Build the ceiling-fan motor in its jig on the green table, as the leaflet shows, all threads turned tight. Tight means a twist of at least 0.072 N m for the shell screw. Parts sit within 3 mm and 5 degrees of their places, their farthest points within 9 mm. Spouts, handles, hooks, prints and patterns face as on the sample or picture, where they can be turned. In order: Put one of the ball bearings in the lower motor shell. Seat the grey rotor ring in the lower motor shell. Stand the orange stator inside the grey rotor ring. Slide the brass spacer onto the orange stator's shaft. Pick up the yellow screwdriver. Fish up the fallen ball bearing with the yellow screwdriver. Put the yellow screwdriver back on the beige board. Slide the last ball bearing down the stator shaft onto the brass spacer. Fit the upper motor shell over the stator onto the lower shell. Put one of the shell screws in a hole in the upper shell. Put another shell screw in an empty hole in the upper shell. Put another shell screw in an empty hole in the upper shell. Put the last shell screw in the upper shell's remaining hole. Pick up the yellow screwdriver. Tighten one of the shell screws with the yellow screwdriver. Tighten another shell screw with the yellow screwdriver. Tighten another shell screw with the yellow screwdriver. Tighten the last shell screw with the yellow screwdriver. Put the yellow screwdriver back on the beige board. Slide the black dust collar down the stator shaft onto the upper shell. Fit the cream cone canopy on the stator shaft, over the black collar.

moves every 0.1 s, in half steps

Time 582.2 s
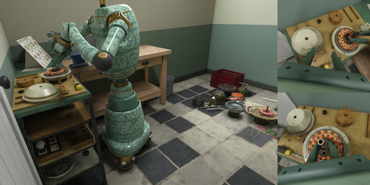C525 R351580535469577445413500549033e343554631 L375566497444582507513500599054e454553450

hold
hold
hold
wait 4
R500500500500500500516 L500500500500500500460
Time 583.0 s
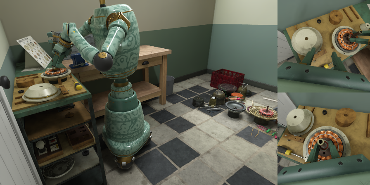C525 R351580535469577445413500549036e343554631 L375566497444582507513500599053e454553450

L500502494500496500460
R501498502 L501506483498492501461
R504496505 L501514470498484501500
R505492506502500499500 L501522462501474502500
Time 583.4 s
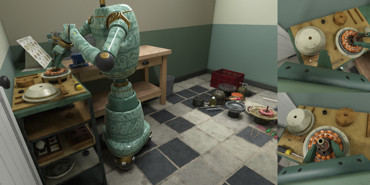C525 R352579535469578445413500548049e343553632 L375568492443582502504501600000e456554450

R505482506 L500528455501462502500
R503470500 L500530452500456503500
R495462483 L502532453500454503500
R486460462503500500500 L502534453500452503500e506522513
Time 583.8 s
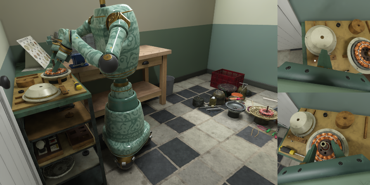C525 R351573533470578446413500548049e340550629 L375575482444581483471500596000e460556451

R474474437504500499500 L502534453500452503500e503526516
R467490420506502498500 L503534455498454504500
R465504414507502496500 L503536455500454503500
R465516411509500498500 L504536456500452503500
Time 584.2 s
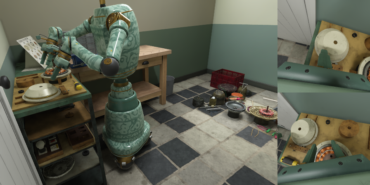C525 R344571516471582450413499549049e339546613 L376582472451580464439499580000e460561454

R463528413507500499500 L506536458500452503500
R463534415506502498500 L507536459500456503500
R464540417506502498500 L507536462498462501500
R470546423506500498500 L505534469498470501500
